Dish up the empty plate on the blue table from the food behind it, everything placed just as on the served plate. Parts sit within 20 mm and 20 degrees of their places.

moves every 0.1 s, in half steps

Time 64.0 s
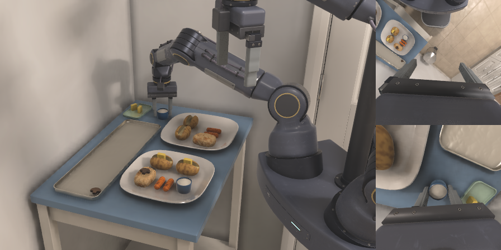C527 R479688635500600500400500491047e504599567 L523574445500600500534500406110e592547423

R502496499500500500497
hold
hold
hold
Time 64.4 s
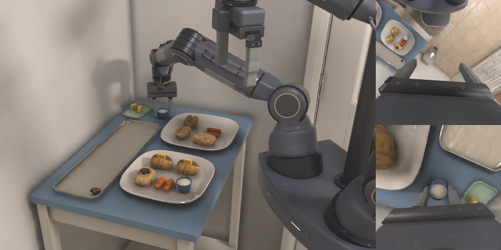C527 R479688635500600500400500491045e504599567 L523574445500600500534500406110e592547423

R502478499
R504456499
R512432495e510464487
R522420489500498500500e513452478
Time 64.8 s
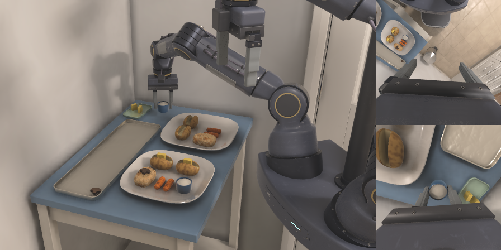C527 R480678634500600500400500491045e505594566 L523574445500600500534500406110e592547423

R547426478500492500500
R574444466500490500500
R588466459500490500500
R596482455500490500500
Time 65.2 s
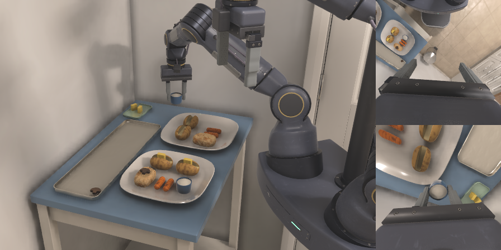C527 R495669627500600500401500484045e512579559 L524574444500600500534500406110e592546423

R599494453500490500500
R600498454500492500500e542446475
R597500454499492498500
R594502457499492498500
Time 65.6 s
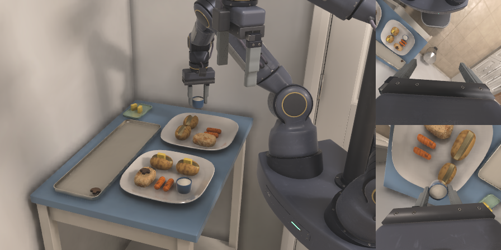C527 R515669618500600500402500478045e521567554 L523574444500600500534500406110e592547423

R587508460500492500500
R578512465500492500500
R556512473
R534508484500496497500
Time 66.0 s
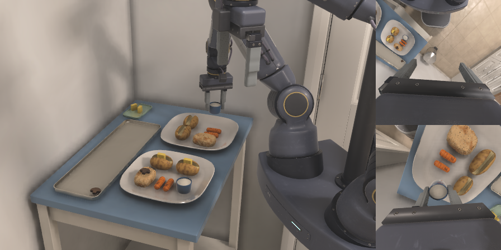C527 R528671612499600500403499474045e530560554 L524574445500600500534500406110e592547423

R516504491
R506500498500500500500
hold
hold
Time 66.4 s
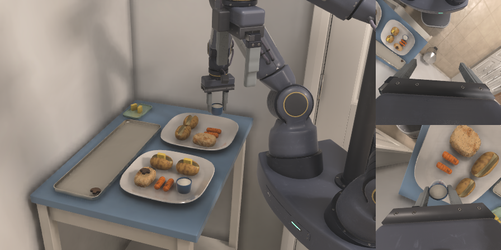C527 R530672611500600500404500473045e530560554 L523574445500600500534500406110e592547423

R502520499
R502544499
R504556499
R504552499
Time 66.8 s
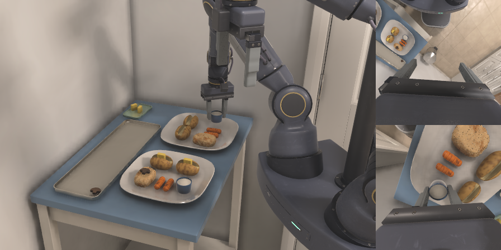C527 R530681611500600500404500473045e527564558 L523574445500600500534500406110e592547423

R504540499
R502526499500500500513
R502512499
hold
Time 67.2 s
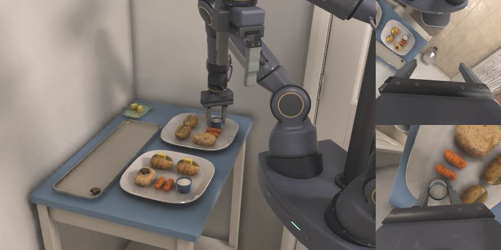C527 R529686611500600500404500473045e524568562 L523574445500600500534500406110e592547423

hold
hold
hold
hold
hold
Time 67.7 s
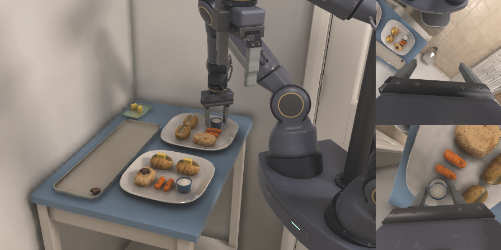C527 R529686611500600500404500473058e524567562 L523574445500600500534500406110e592547423

R503478500e507490486
R500454500501498502495e515478474
R487432506504494505500
R469426516507490505490
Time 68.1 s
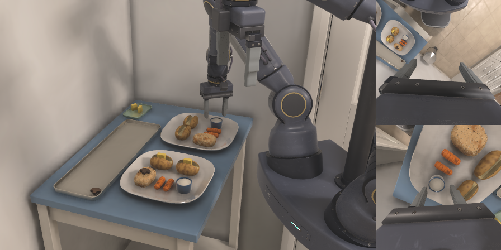C527 R527676612498600502404499471058e527563557 L524574444500600500534500406110e592547423

R439438531510486505500
R417458542512484505487
R402478549514484507500
R400492549512484508495
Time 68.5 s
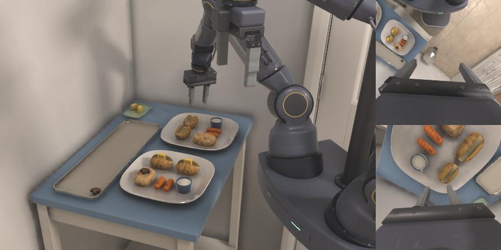C527 R512669620495599509408498461043e526563554 L523574444500600500534500406110e592547423

R400498549513484510500
R400498549513482510500
R402498549513482510500e459542511
R402498549512484508500e459546514
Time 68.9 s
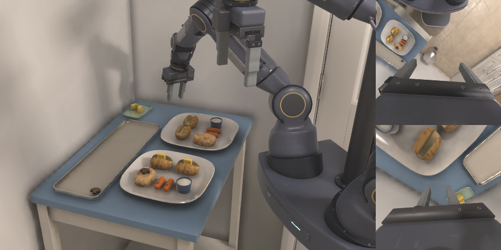C527 R491669630487598516413497450038e518571557 L523574445500600500534500406110e592547423

R401498547514484507500e463548518
R401496547513484510500e468550522
R401498547513484510500
R402498549513484510500
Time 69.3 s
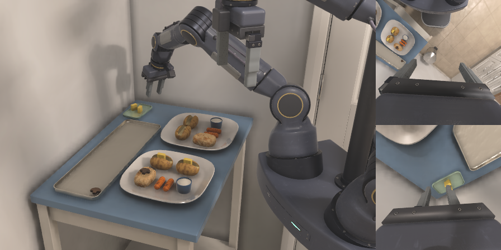C527 R467669642479595524421498439038e511582561 L523574444500600500534500406110e592547423

R403506546512484508500
R414510541512484508500
R434512533511488507500
R456510522508492506500
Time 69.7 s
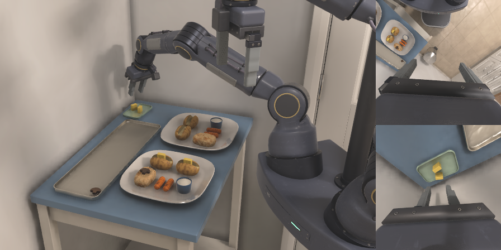C527 R450671649473592528427500431038e506594568 L523574445500600500534500406110e592547423

R479506513
R495502504
hold
hold
hold
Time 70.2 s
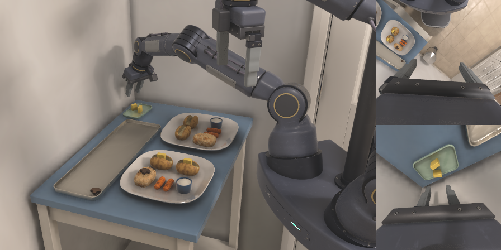C527 R448672650471591529428500431038e506597570 L523574444500600500534500406110e592547423

R502520499502498499500
R502542499502498499497
R502550499
R503542500501500502496
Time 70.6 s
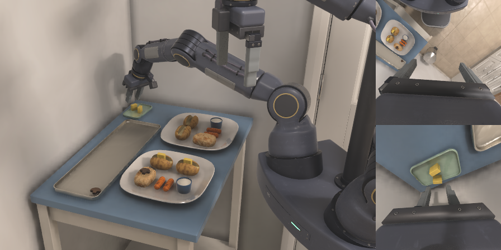C527 R448680650472591529429500430038e505601570 L523574445500600500534500406110e592547423

R504534499
R504522499500500500497
R503510500
R502502499500500500497
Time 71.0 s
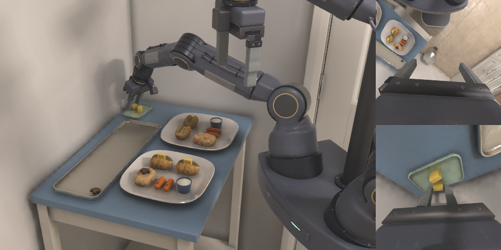C527 R448685651472591529429500430031e504604571 L523574445500600500534500406110e592547423

hold
R502496499500500500497
hold
R503498500500500500497
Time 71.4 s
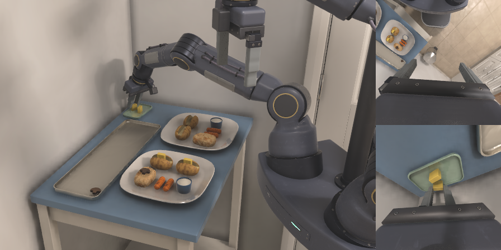C527 R448685650472591529429500430025e504604571 L523574444500600500534500406110e592547423

hold
R503494497
R503478497500500500496
R503454497501500502509
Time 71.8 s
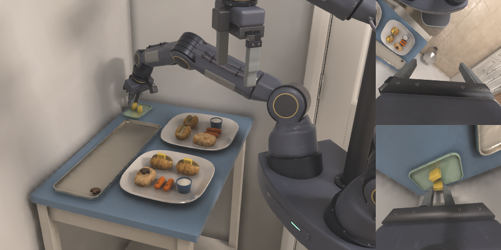C527 R448683650472591529429500430023e504603571 L523574445500600500534500406110e592547423

R509428495501496502500
R517412489500494500500e514446483
R536414477499488498500e522430476
R555426463500482500500e535412470
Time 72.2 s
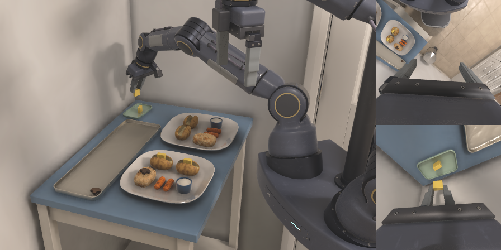C527 R452668648470591528432501427024e508591567 L523574445500600500534500406110e592547423

R575448452498480501500
R585470443500482500509
R588488440499482498500
R593496439499482498500
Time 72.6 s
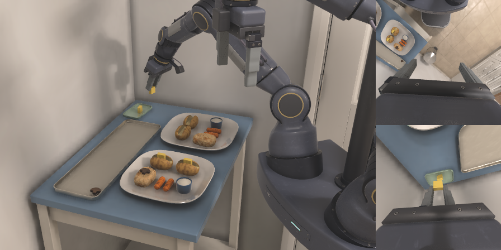C527 R468661637466591524443500418024e520571561 L524574444500600500534500406110e592547423

R594498441499482498500
R591498441500484500500
R593500439500484500500
R590502442499484498500
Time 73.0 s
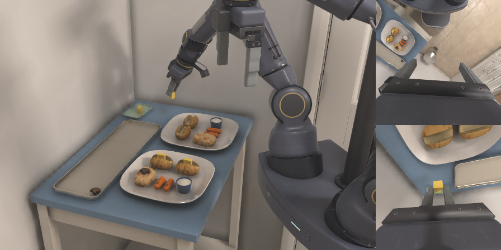C527 R489661624463591519454500411024e537558560 L524574444500600500534500406110e592547423

R585506446499484498500
R579512451500484500500
R563514460500488500500
R545512472499492498500
